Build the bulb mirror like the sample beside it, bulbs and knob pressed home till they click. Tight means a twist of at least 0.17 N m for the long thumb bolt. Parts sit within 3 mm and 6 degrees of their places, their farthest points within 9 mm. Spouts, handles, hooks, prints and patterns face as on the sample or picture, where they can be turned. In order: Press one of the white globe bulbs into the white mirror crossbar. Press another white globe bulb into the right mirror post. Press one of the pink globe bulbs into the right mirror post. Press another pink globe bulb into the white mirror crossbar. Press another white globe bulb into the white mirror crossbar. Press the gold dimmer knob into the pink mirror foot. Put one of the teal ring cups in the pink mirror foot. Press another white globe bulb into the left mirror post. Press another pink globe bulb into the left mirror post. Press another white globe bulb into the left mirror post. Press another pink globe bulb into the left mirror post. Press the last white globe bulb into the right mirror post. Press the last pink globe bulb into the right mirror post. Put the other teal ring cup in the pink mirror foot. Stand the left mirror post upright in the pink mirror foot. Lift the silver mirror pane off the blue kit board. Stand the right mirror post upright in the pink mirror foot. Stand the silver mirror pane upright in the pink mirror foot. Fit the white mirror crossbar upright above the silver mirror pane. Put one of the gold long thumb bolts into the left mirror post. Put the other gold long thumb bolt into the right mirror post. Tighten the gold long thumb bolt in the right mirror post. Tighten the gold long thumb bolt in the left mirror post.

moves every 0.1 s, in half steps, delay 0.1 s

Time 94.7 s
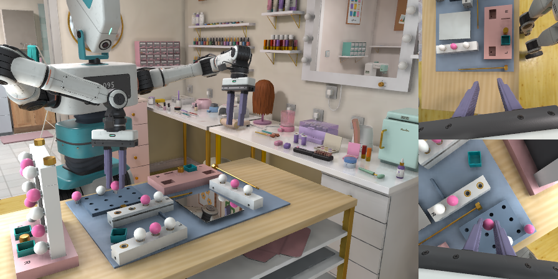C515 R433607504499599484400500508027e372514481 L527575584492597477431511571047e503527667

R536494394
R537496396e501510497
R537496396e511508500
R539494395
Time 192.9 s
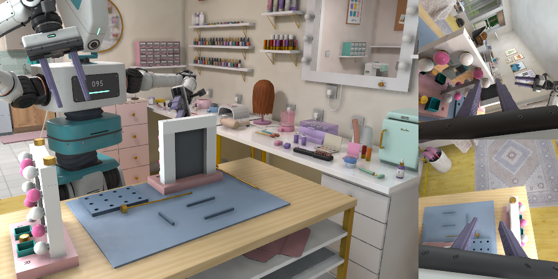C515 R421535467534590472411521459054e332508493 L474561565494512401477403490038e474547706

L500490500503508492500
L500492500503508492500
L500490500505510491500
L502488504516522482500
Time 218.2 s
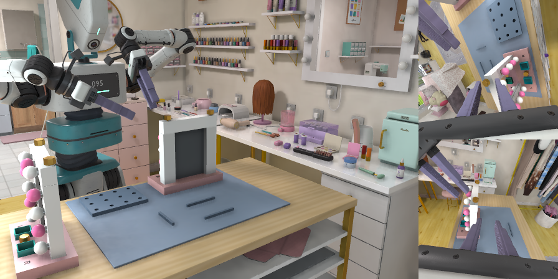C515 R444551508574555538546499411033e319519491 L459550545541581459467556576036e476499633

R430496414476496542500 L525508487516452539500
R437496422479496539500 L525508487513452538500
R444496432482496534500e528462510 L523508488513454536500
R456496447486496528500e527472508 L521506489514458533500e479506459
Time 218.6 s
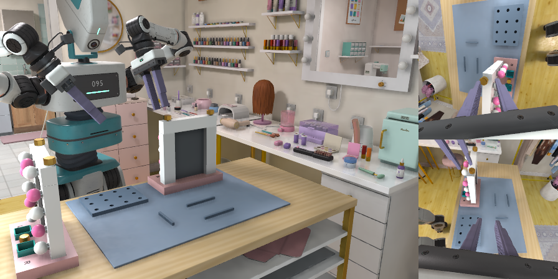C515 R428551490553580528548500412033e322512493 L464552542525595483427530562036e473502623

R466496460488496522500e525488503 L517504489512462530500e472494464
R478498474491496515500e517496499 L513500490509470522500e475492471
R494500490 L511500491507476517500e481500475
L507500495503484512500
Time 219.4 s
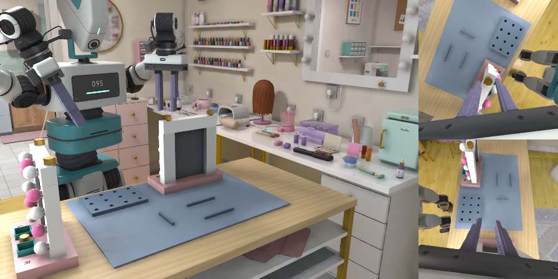C515 R419550480537590521550500413033e327508493 L469553539500600500406500533036e467503612

hold
L502518499500498500500
L500536500500494500500
L500538500
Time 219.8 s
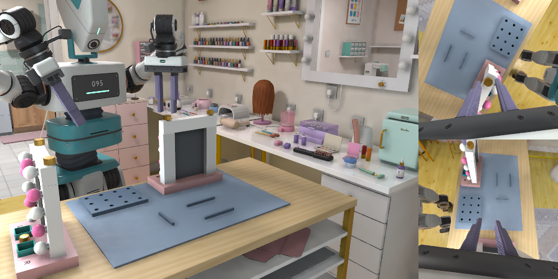C515 R419550480537590522550500413033e327508493 L469557539500600500405500531036e468504613

L500530500
L500516500
hold
hold
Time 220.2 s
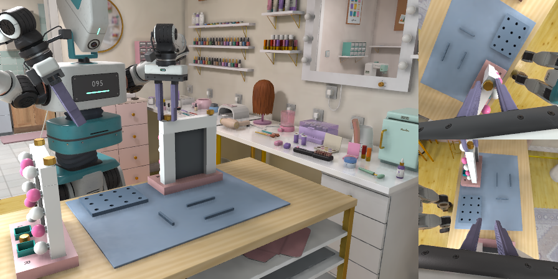C515 R419550480537590522550500413033e327508493 L469561539500600500405500531036e470506613

hold
hold
L500500500500500500464
hold
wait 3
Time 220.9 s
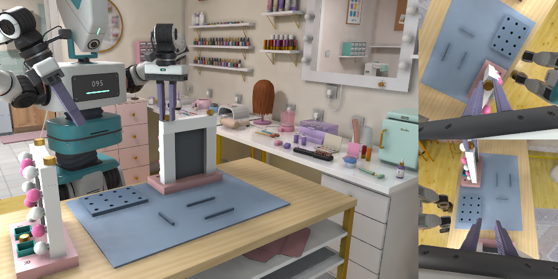C515 R419550480537590522550500413033e327508493 L469561539500600500405500531023e470506613

hold
L500500500500524500500
L500500500500568500500
L500498500500596500500
L500498500500604500500
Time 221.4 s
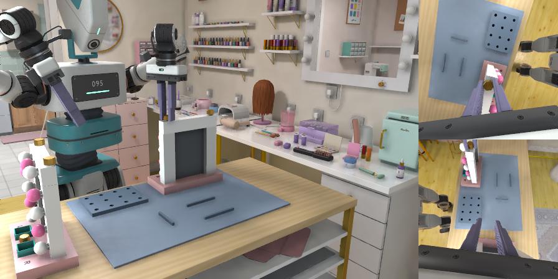C515 R419550480537590522550500413033e327508493 L469561539500600500421500561023e470507613

L500498500500606500500
L500498500500606500500
L500498500499606498500
L500498500499606498500
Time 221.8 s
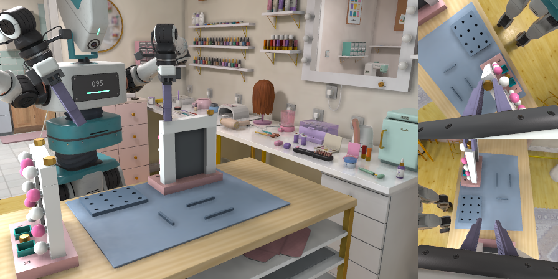C515 R419550480537590522550500413033e327508493 L469561539500600500500500600023e472510612

L500498500499606498500
L500498500499606498500
L500498500499606498500
L500498500499608498500
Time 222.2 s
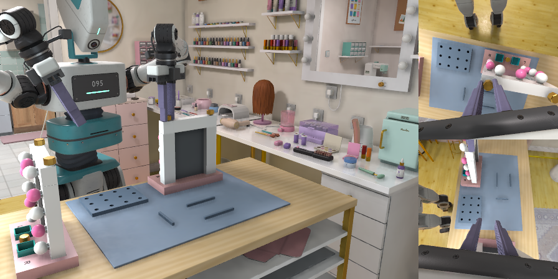C515 R419550480537590522550500413033e327508493 L469561539500600500566500575023e472512612

L500498500499608498500
L500498500498606501500
L500498500498606501500
L501498502498606501500
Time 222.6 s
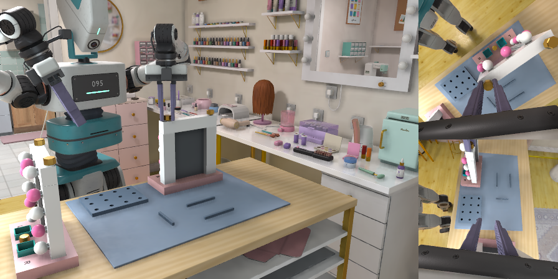C515 R419550480537590522550500413033e327508493 L469561539500600500600500493023e473515611

L500498500498606501500e501498502
L500498500498606501500e499488507
L500498500498606501500
R500498500 L501498502498606501500
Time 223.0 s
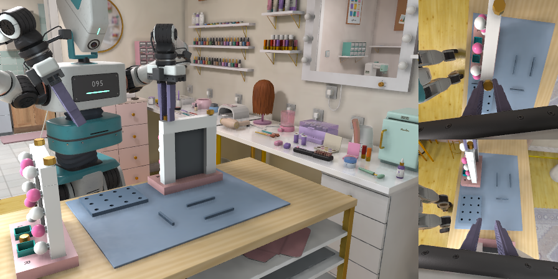C515 R419550480537590522550500413033e327509493 L469561539500600500563500422023e472514611

L501498502498606501500
L500498500500606500500e498496501
L500498500500606500500e496490502
L500498500500606500500
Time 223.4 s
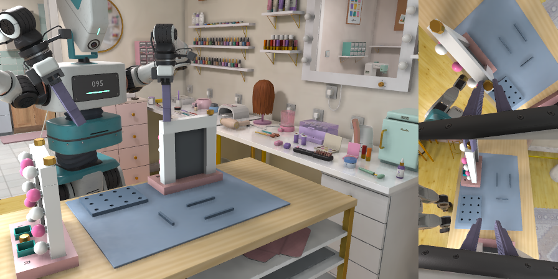C515 R419550480537590522550500413033e327508493 L469561539500600500486500401023e473514611

L501498502500606500500
L501498502500606500500
L500498500500606500500
L500498500500606500500
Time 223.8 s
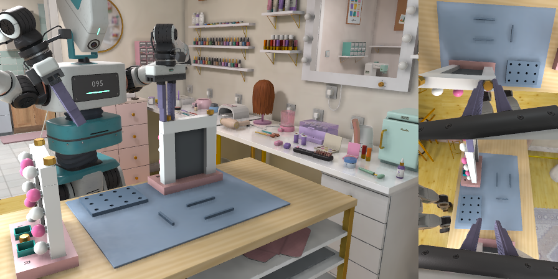C515 R419550480537590522550500413033e327508493 L469561539500600500425500434023e473515611

L500498500500582500511
L500498500500538500500
L500498500500510500500
hold
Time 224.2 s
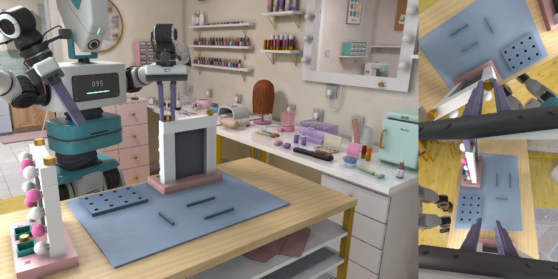C515 R419550480537590522550500413033e327508493 L469561539500600500403500476035e473517611

L500500500
hold
L500502500500476500500
L500500500500434500500e497488503
L500500500500408500500e492472508
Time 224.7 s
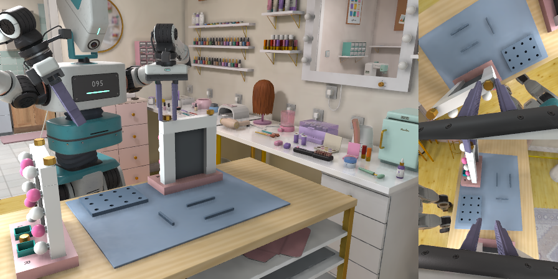C515 R419550480537590522550500413033e327508493 L469561539500600500405500469034e473516611

L500500500500400500500
L500498500500398500500
R500500500 L500500500499398503500
L500500500498398501500
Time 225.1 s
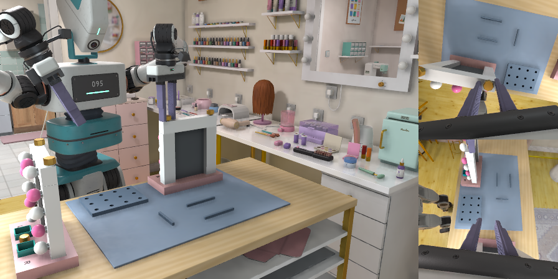C515 R419550480537590522550500413033e327509493 L469561539500600500451501413034e472512612

L501500502500398500500
L500500500500398500500e494484502
L499500498500398500500
L500500500500398500500
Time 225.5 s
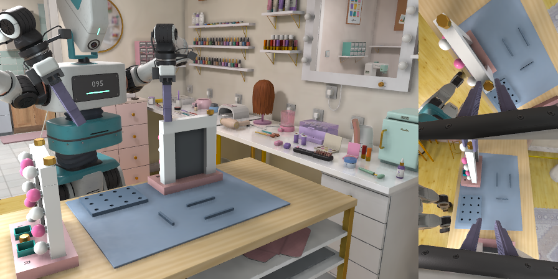C515 R419550480538590522550500413033e327508493 L469561539500600500537500407034e471509613

L500500500500398500500
L500500500498398501500
L500498500498398501500
L500498500500400500500e491484504
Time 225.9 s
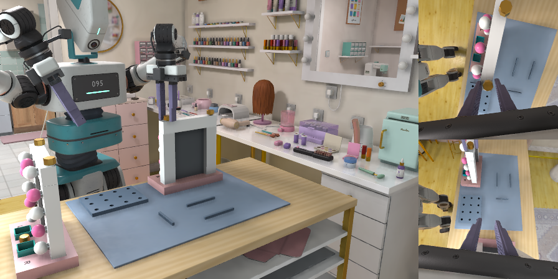C515 R419550480537590522550500413033e327509493 L469561539500600500592500460034e470507613

L500500500500400500500
L500500500500398500500
L500500500500398500500
L500500500500398500500
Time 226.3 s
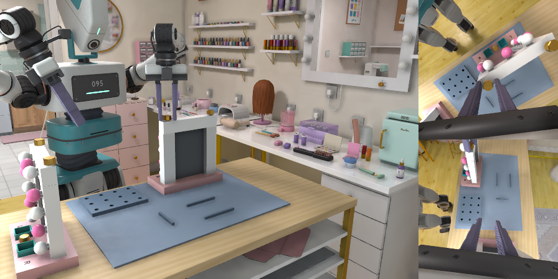C515 R419550480537590522550500413033e327509493 L469561539500600500593500537034e468504613

L500500500500398500500
L500500500500398500500e488482503
L500500500500398500500
L500498500500400500500
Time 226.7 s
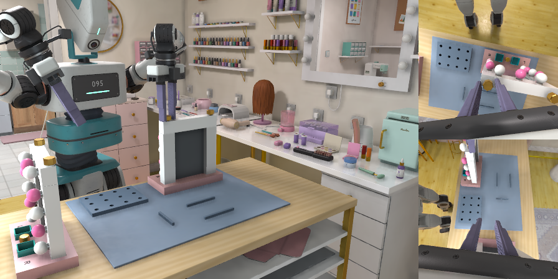C515 R419550480537590522550500413033e327508493 L469561539500600500540500592034e466501614

L500500500500400500500
L500500500500398500500
L500500500500398500500
L500500500500398500500
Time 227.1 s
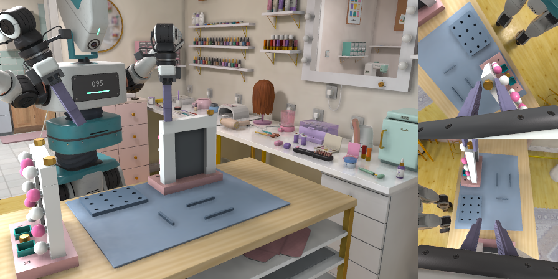C515 R419550480537590522550500413033e327508493 L469561539500600500473500596034e464499614

L500500500500398500500
L500500500500422500500
L500498500500464500500
hold
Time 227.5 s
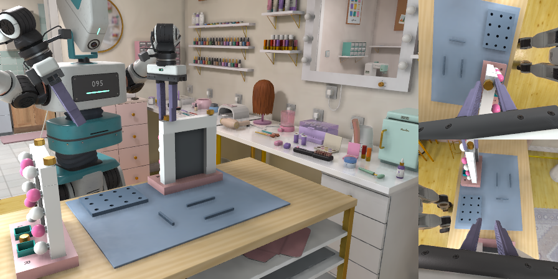C515 R419550480537590522550500413033e327508493 L469561539500600500415500553034e462496614

hold
L498500501500500500466
hold
L500500500
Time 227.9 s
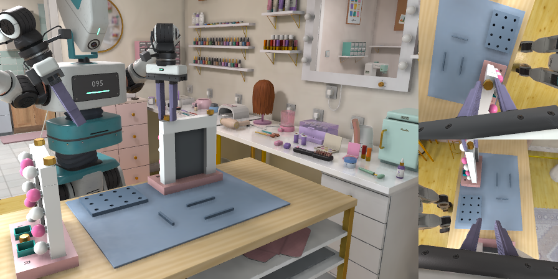C515 R419550480537590522550500413033e327508493 L469561539500600500414500551034e462496614

hold
hold
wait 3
L500500500500544500500
L500500500500588500500
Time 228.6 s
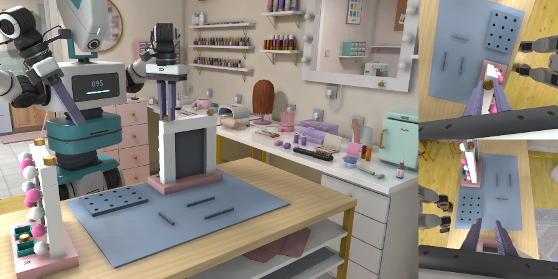C515 R419550480538590522550500413033e327508493 L469561539500600500417500556023e462496614

L500500500500602500500
L500500500500602500500
L500500500500602500500
L500500500500602500500
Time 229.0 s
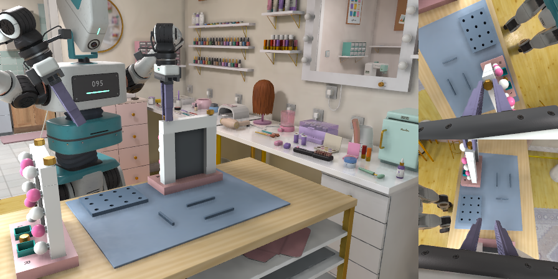C515 R419550480537590522550500413033e327508493 L469561539500600500470500595023e465499614

L500500500500600500500
L500500500500600500500
L500500500500602500500
L500500500500602500500
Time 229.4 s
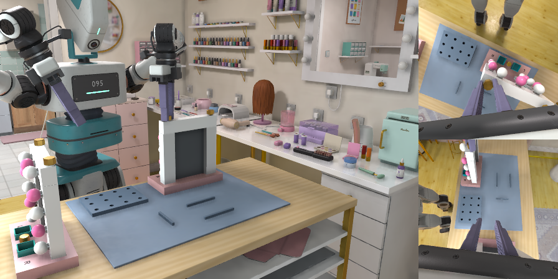C515 R419550480537590522550500413033e327508493 L469561539500600500546500589023e468503614

L500500500500602500500
L501500502500602500500e504508500
L501500502500602500500
L501500502500602500500
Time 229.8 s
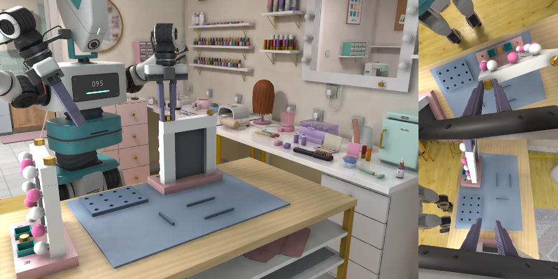C515 R419550480537590522550500413033e327509493 L469561539500600500595500530023e469505613

L501500502500602500500
L501500502500602500500
L501500502500600500500
L501500502500600500500
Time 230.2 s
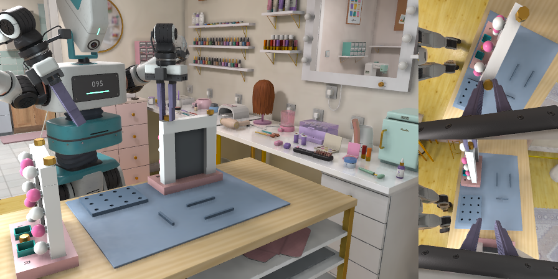C515 R419550480538590522550500413033e327509493 L469561539500600500584500445023e471509613

L501500502500602500500
L503500501500602500500
L503500501500602500500e503504501
L503500501500602500500
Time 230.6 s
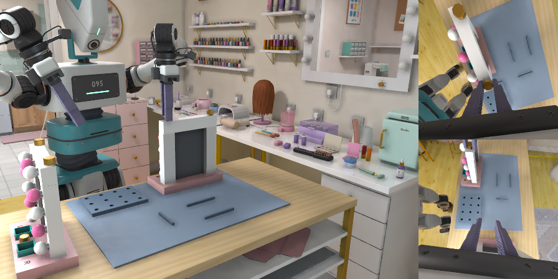C515 R419550480538590522550500413033e327508493 L468561539500600500521500402023e472511612

L503500501500602500500
L503500501500602500500
L502500499500602500500
L502500499500600500500
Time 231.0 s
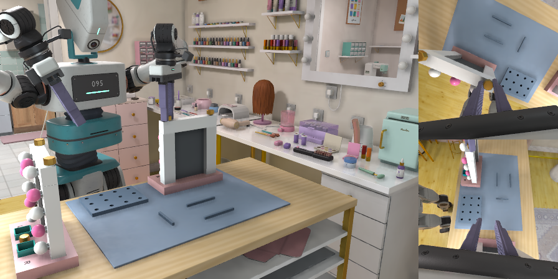C515 R419550480538590522550500413033e327508493 L468561539500600500445500416023e472513611

L502500499500600500500
L502500499500594500511
L502500499500560500500
hold
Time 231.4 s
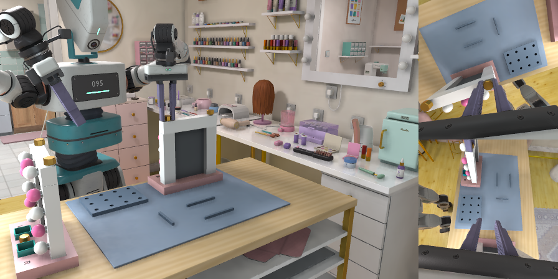C515 R419550480538590522550500413033e327508493 L469561539500600500404500473023e473515611

hold
hold
hold
L498500501500492500500
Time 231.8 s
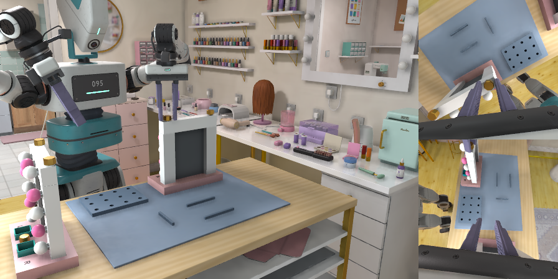C515 R419550480537590522550500413033e327508493 L469561539500600500403500476034e473515611

L498500501500456500500
L500500500500418500500
L500500500500402500500e498488505
L499500498498400501500
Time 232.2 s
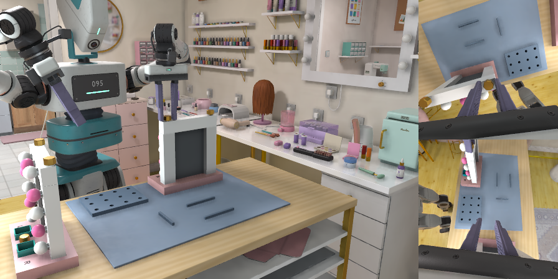C515 R419550480537590522550500413033e327508493 L469561539500600501416500446034e473514611

L500500500498398501500
L500500500500398500500
L500500500500398500500
L499500498500398500500
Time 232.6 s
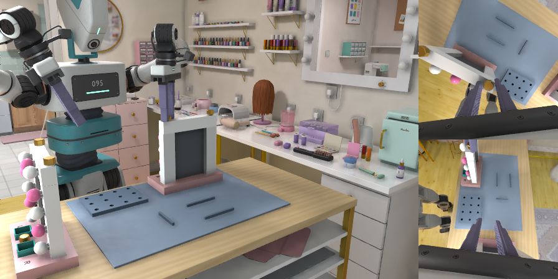C515 R419550480537590522550500413033e327508493 L469561539500600500479500402034e472512612

L500500500500398500500
L500500500500398500500e493486505
L500500500498398501500
L500498500498398501500
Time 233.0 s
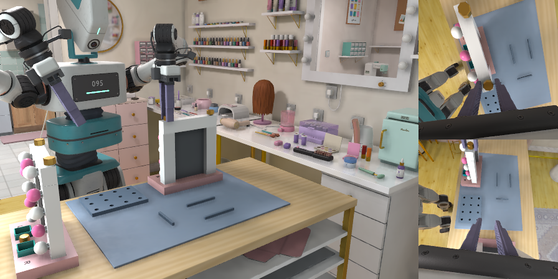C515 R419550480537590522550500413033e327509493 L469561539500600500562500422034e471509613

L500498500500400500500
L500500500501400502500
L500500500500398500500
L500500500500398500500
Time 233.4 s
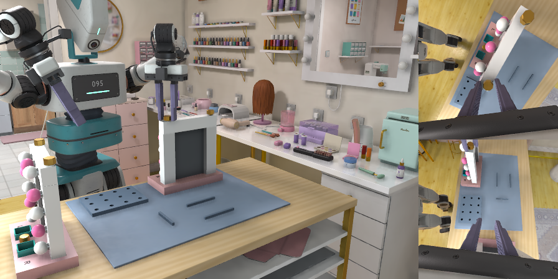C515 R419550480537590522550500413033e327509493 L469561539500600500599500488034e470507613

L500500500500398500500e491482504
L500500500500398500500
L500500500500398500500
L500500500500398500500
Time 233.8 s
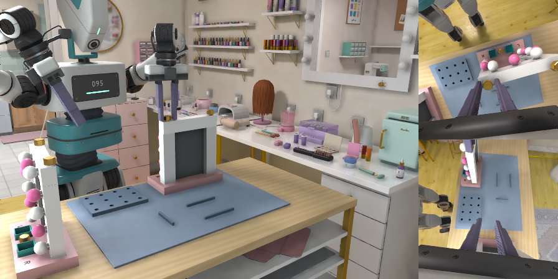C515 R419550480538590521550500413033e327508493 L469561539500600500578500562034e468504613

L500498500500400500500
L498500501500400500500
L500500500500398500500
L500500500500398500500
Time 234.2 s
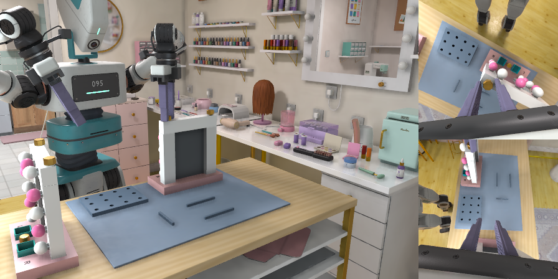C515 R419550480537590522550500413033e327508493 L469561539500600500522500598034e467502614

L500500500500398500500e485482500
L500500500500398500500
L500500500500398500500
L500500500500406500500
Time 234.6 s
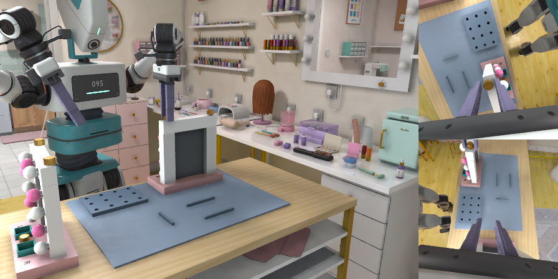C515 R419550480537590522550500413033e327509493 L469561539500600500446500584034e464498614

L500500500500442500500
hold
hold
L500500500500500500466
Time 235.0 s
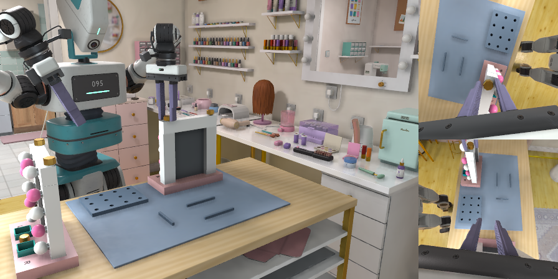C515 R419550480537590522550500413033e327509493 L469561539500600500414500551034e462496614

hold
hold
hold
hold
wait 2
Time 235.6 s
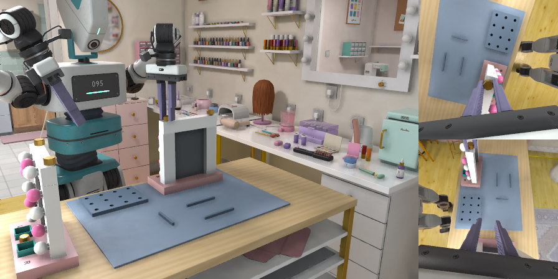C515 R419550480537590522550500413033e327509493 L469561539500600500414500552023e462496614

hold
L500500500500544500500
L500500500500588500500
L500500500500600500500
L500500500500602500500
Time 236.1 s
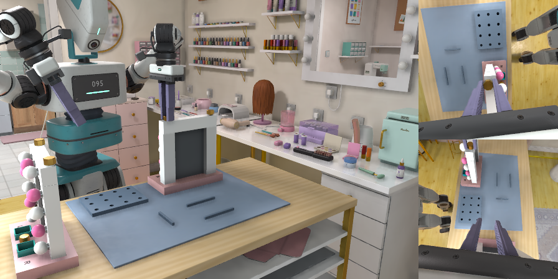C515 R419550480537590522550500413033e327509493 L469561539500600500452500588023e465499614

L500500500500602500500
L500500500500602500500e506510500
L500500500500602500500
L500500500500602500500
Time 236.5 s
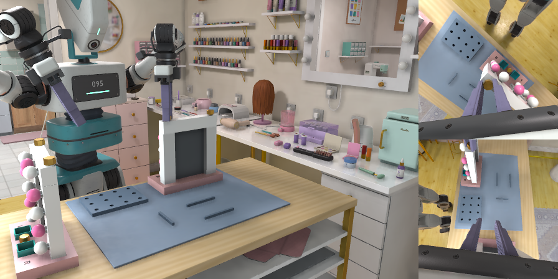C515 R419550480537590522550500413033e327509493 L469561539500600500519500598023e466501614

L500500500500602500500
L500500500500600500500
L500500500500600500500
L500500500500602500500
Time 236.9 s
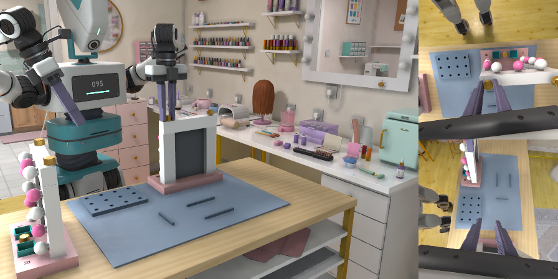C515 R419550480538590522550500413033e327509493 L469561539500600500588500548023e469505613

L501500502500602500500
L501500502500602500500
L501500502500602500500e504506500
L501500502500602500500
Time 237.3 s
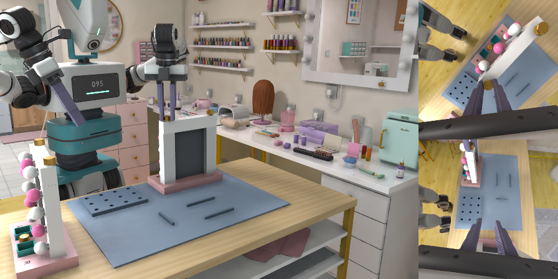C515 R419550480537590522550500413033e327509493 L469561539500600500598500481023e470508613

L501500502500602500500
L501500502500602500500
L501500502500602500500
L501500502498602501500
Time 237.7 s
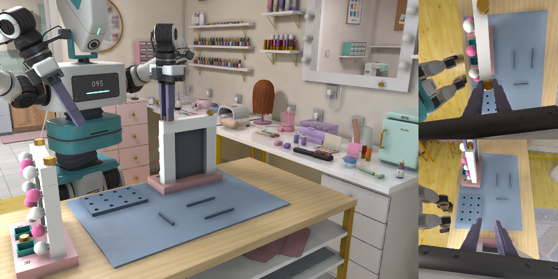C515 R419550480537590522550500413033e327509493 L469561539500600500556500417023e471510612

L503500501498602501500
L503500501500602500500
L502500499500600500500
L502500499500600500500
